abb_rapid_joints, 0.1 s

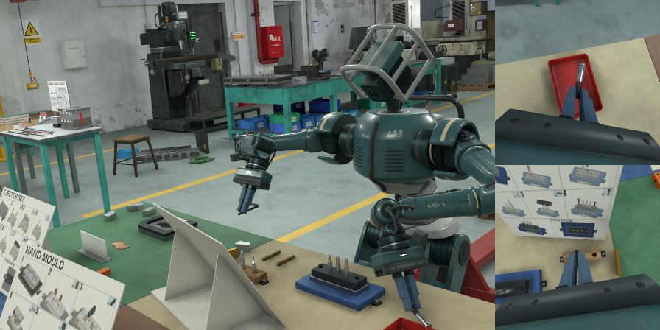R joints 83 60 -73 122 -116 82 57, 494 -226 206, 56 5 -83, 7 -100 -1, 5. L joints 79 51 -85 94 53 -95 106, 542 360 103, 24 45 -86, 90 -44 2, 9. Torso joints 382. Base. Camera 1513 945 703, -65 -72 -23, -73 68 -9
T_ROB_R: MoveAbsJ [82.6,59.7,-73.1,122.2,-116.2,81.9,57.4], vmax, fine, tool0;
T_ROB_R: g_MoveTo 5.3;
T_ROB_L: MoveAbsJ [79.4,50.6,-85.1,93.6,53.4,-95.0,106.4], vmax, fine, tool0;
T_ROB_L: g_MoveTo 9.1;
Set_torso [382.2];
Set_base [0.0,0.0,0.0];

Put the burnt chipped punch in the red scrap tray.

T_ROB_R: g_MoveTo 0.3;
T_ROB_L: MoveAbsJ [77.1,49.7,-86.4,92.8,50.7,-93.4,106.6], vmax, fine, tool0;
T_ROB_L: g_MoveTo 0.3;
